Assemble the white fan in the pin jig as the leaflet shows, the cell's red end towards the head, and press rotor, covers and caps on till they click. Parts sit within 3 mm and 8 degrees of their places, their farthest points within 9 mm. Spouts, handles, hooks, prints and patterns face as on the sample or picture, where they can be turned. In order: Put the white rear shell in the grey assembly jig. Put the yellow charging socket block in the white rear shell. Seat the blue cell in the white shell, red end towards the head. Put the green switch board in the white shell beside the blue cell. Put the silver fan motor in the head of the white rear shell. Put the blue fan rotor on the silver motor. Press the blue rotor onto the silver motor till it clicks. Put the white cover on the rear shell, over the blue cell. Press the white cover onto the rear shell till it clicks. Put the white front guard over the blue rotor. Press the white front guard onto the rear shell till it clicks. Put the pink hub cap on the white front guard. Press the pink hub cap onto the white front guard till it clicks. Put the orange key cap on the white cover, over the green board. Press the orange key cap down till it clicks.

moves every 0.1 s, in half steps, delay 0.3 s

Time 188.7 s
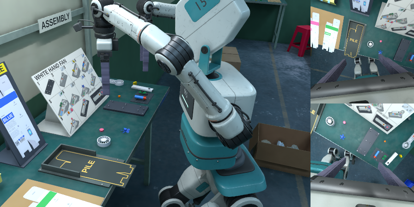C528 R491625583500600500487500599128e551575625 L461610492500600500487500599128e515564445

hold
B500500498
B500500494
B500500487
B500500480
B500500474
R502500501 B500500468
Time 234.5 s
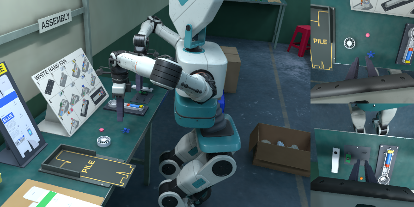C528 R486672618500600499468499405019e501600690 L469663524500600500502500600026e511585463

R503522520
R500514504
hold
hold
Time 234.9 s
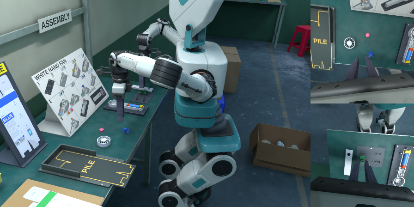C528 R489675632500600500466500406019e514606702 L469663525500600500502500600026e511585463

R500500500
R500502500
R500514500
R498526499
R498530499
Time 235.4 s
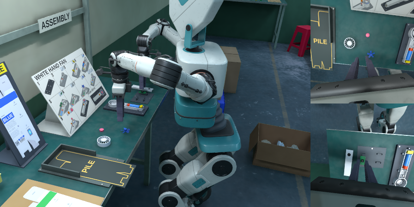C528 R489676632500600500466500406019e514607703 L469663525500600500502500600026e511585463

R498524499
R500514500
hold
hold
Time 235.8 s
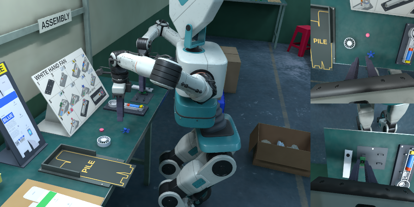C528 R489681632500600500466500406019e513609703 L469663525500600500502500600026e511585463

R500500500500500500490
hold
hold
hold
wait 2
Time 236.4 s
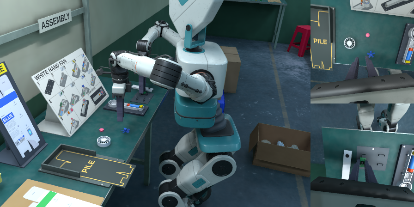C528 R489683632500600500466500406019e513610703 L469663525500600500502500600026e511585463

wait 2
R500486500
R497470496
R489452478
R476444455500498500500
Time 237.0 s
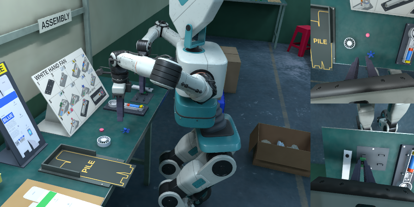C528 R489683632500600500466500406011e513610703 L469663525500600500502500600026e511585463

R462458432500496500500e441458441
R453478415500496500500
R448490406500494500500
R448498404498494499500
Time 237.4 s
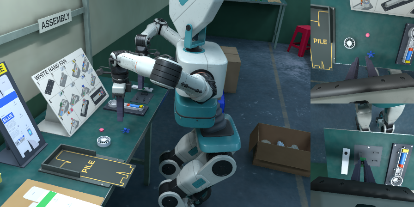C528 R486673627500600500466500406011e509605698 L469663525500600500502500600026e511584463

R447504405497496501500
R449508409499496502500
R458514425499496502500
R469522447
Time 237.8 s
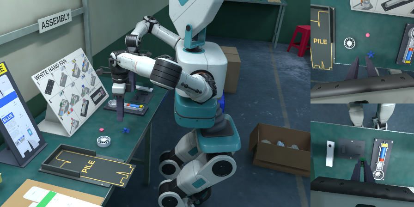C528 R475670607501600501470501405011e493599679 L469663525500600500502500600026e511585463

R482526474
R493524492
R500514500
hold
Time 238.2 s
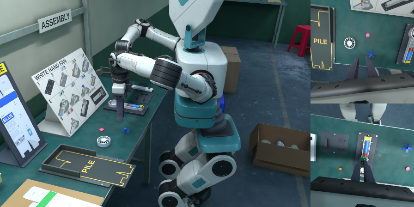C528 R466673590501600501472501404011e484600663 L469663524500600500502500600026e511585463

hold
hold
R497504501
R497510501500498500500
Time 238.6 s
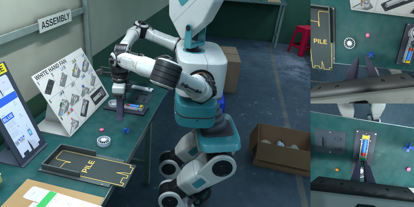C528 R465676589500600500472500404011e483602662 L469663525500600500502500600026e511585463

R498514499
R500514500
R500512500
R500510500
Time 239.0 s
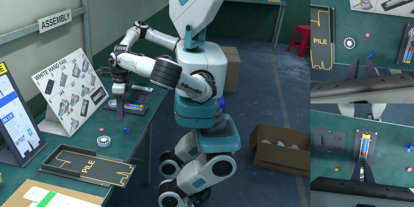C528 R465678590500600500473500404011e483603662 L469663525500600500502500600026e511585463

hold
hold
R500504500
R500500500500500500507e502492501
hold
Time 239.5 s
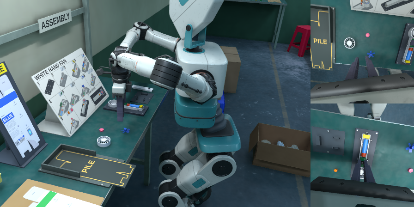C528 R465679590500600500473500404011e483604662 L469663525500600500502500600026e511585463

hold
hold
R500498500
R500486500
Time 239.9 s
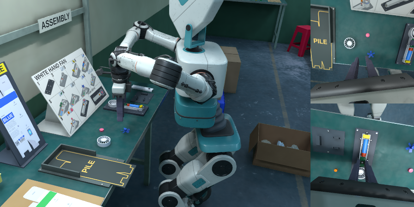C528 R465680590500600500473500404018e483603662 L469663524500600500502500600026e511584463

R500472504500504500518
R494468528500522500500
R488472555498542499500
R486484572496562498500
R485494578496580498500
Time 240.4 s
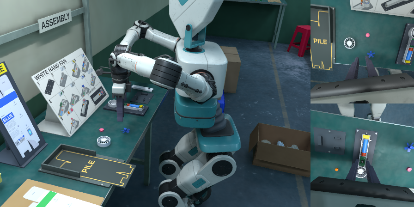C528 R465677590500600500472500404036e484601662 L469663524500600500502500600026e511584463

R485500574498586499500
R485502569498586499500
R483502570496588498500e539496550
R482502572496588500500
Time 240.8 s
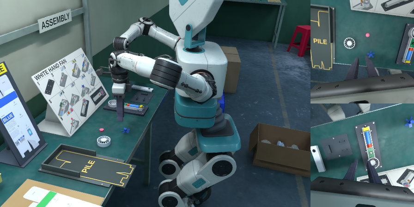C528 R462672604500600498432498426036e490600676 L469663525500600500502500600026e511585463

R473502579497586501500
R462502584499578502500
R444502579499554502500
R426504569497526501500
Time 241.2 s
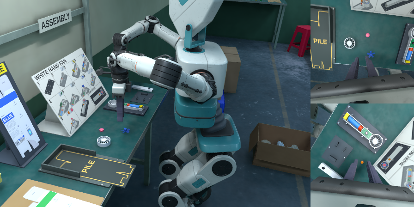C528 R458673620498600495401498485036e499600687 L469663525500600500502500600026e511584463

R412506555499508502500
R401504540
R398504529
R401504524
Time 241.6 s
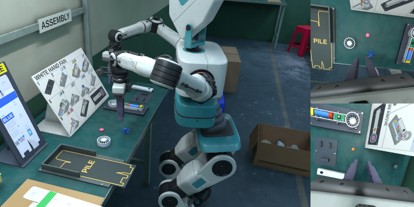C528 R446673637496600494404497527036e503603693 L469663525500600500502500600026e511584463

R415504518
R432504513
R443506513
R449506511
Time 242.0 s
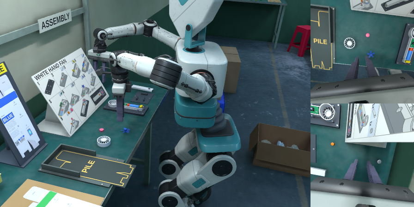C528 R424675645496600494404497528036e494605684 L469663525500600500502500600026e511584463

R458506507
R468506505
R483504502
hold
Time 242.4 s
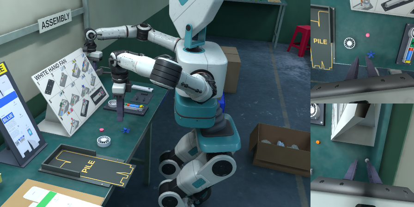C528 R411676649495600494404497527036e487609674 L469663525500600500502500600026e511584463

hold
hold
R498510504
R498522504
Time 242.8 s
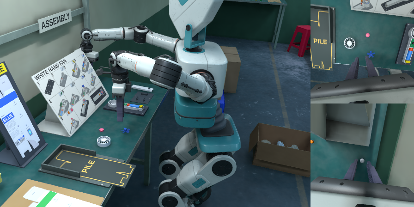C528 R407677649495600494404497527036e484610669 L469663525500600500502500600026e511584463

R499530502
R499528502
R500524500
R500522500
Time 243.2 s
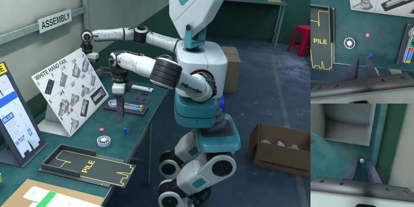C528 R407679650495600494404496527036e484611669 L469663525500600500502500600026e511584463

hold
R500504500
R500500500500502500476
hold
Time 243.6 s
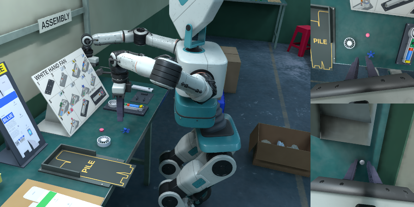C528 R407685650495600494404496527036e484614670 L469663525500600500502500600026e511584463

hold
hold
hold
hold
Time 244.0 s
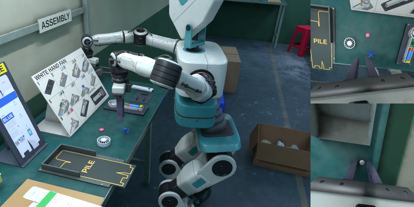C528 R407685650495600494404496528036e484614670 L469663525500600500502500600026e511584463

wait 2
R501484498
R504468497500498500500
R521446495500496500500
R543434492498492499500e529454538
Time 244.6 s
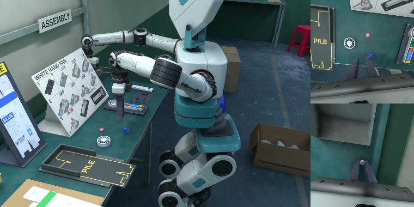C528 R407685650495600494404496528018e484614670 L469663525500600500502500600026e511584463

R571446486498488499500
R595470481500484500500
R605486477501480498500
R607496469499478497500
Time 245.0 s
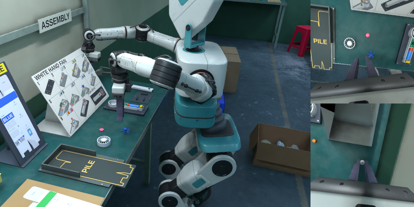C528 R411674649494600494403496525018e487607674 L469663525500600500502500600026e511585463

R598502453499478497500
R585502435499476497500
R563500416499476497500
R542500400499476497500
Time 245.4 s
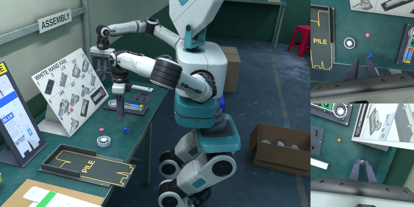C528 R433670643494600494401495511018e500603689 L469663525500600500502500600026e511585463

R527502392499478497500e459482446
R518502391498480499500
R513502391498482499500
R512506393500484500500
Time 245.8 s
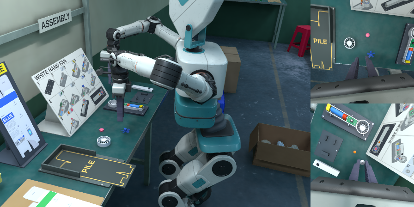C528 R448670626496600493400496493018e499601688 L469663525500600500502500600026e511585463

R511514413500488500500
R507520436497494501500
R503522465497498501500
R501522489
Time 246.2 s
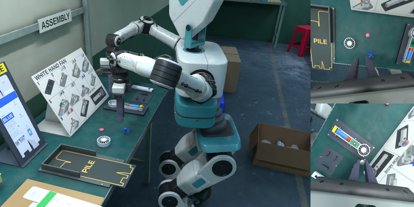C528 R451671602498600493402497479018e489598672 L469663525500600500502500600026e511584463

R502514501
hold
hold
hold
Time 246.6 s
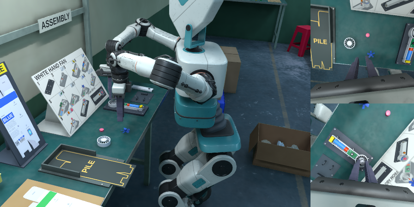C528 R453675593498600492403497476018e485600666 L469663524500600500502500600026e511585463

R499508502
R498516504
R498518504
R499518502
R500518500
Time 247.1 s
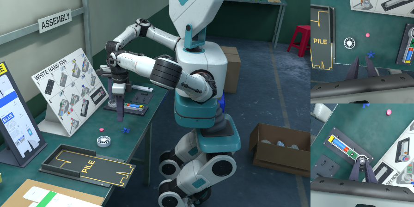C528 R453676593498600492403496476018e485600666 L469663524500600500502500600026e511585463

R500516500
hold
hold
R500506500
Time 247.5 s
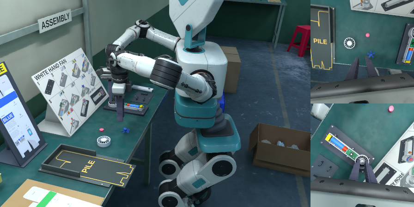C528 R452680594498600492403496476018e485602666 L469663525500600500502500600026e511585463

R500500500
R502494501
R504492500
R503498499
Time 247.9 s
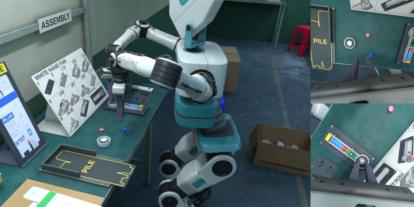C528 R452680593498600492403496476018e485602666 L469663524500600500502500600026e511585463

R501508498
R500514500
R500512500
R502508501
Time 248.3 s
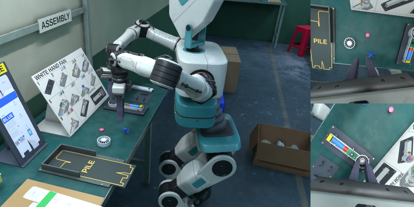C528 R453679593498600492403496476018e485602667 L469663525500600500502500600026e511585463

hold
hold
hold
R500504500500500500510
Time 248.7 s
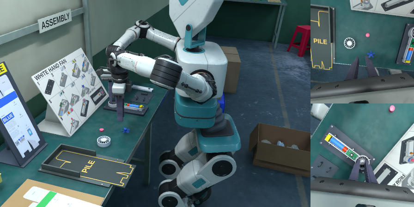C528 R453681593498600492403496476018e485603666 L469663525500600500502500600026e511585463

R500504500500500500503
hold
hold
hold
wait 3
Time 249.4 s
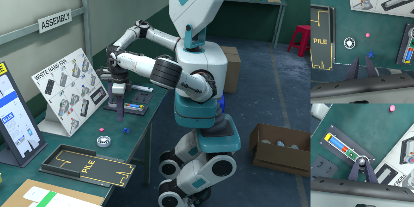C528 R453682593498600492403496476021e485603667 L469663525500600500502500600026e511585463

R500486500 L502506508
R501470503500498500500 L508512518
R505446512503492499500 L513524534
R514430525503484499527 L517536548
R526438553503472499500 L516548545
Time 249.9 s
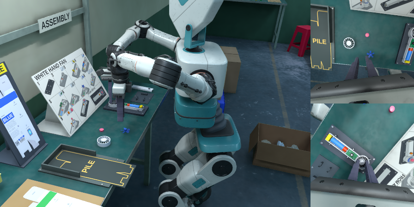C528 R453680593498600492403496476021e485602667 L470664526500600500502500600026e511584464

R541458576504460500500e543482564 L513552534e472502526
R547476589504452500500 L508544518e482504517
R550488593504448500500 L503528506
R549496595505446498500 L500514500
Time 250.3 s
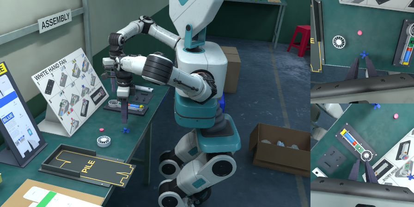C528 R457667602499600494408497460021e489597672 L473673535500600500502500600026e505584469

R549498595505444498500
R549496595504446500500
R549496595504452502500
R546498588504462500500
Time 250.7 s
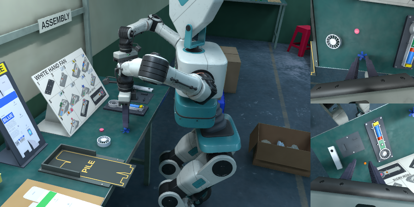C528 R468664623501600497432498427048e501599689 L474678536500600500502500600026e502585472

R540498578504472500500
R528498558503484499500 L500500500
R518498535501492498500
R506500514
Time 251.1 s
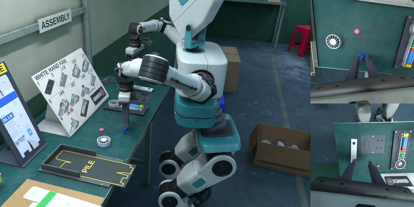C528 R478663643500600499459499409048e518605704 L473678536500600500502500600026e502585472

hold
hold
R500500500
L500502500
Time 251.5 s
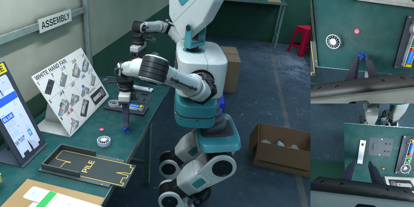C528 R482663649500600499465499406048e526609709 L474678536500600500502500600026e502585472

L497508501
L496514503
R500500500 L497522501e488518498
L500526500e485530494
L500522500e488524496
